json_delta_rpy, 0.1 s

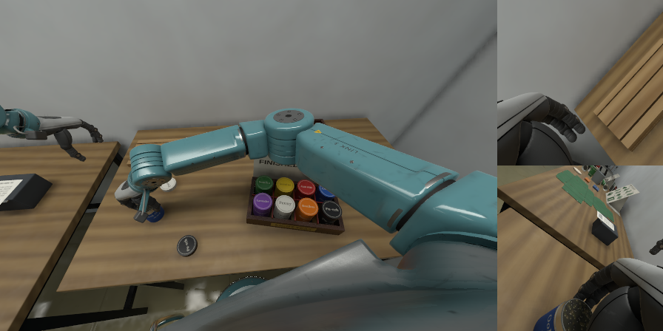R 436 181 64, 0 0 -100, 50 87 0, 46, tips 16 16 124, 21 77 125, 4 77 125. L 657 316 143, 0 0 -100, -92 38 0, 65, tips 15 -7 125, 22 -87 125, 4 -86 125. Base. Head -20 51. Camera 140 -26 515, 58 -22 -78, -35 -94 0

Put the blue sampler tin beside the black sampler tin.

{"right": {"position": {"x": 0.0, "y": -0.1, "z": 5.3}, "grip": 0.32, "thumb": {"thumb_x": 0.2, "thumb_y": 1.2, "thumb_z": -1.0}, "index": {"index_x": 0.2, "index_y": -1.3, "index_z": -1.0}, "middle": {"middle_x": -0.1, "middle_y": -2.4, "middle_z": -0.3}}}
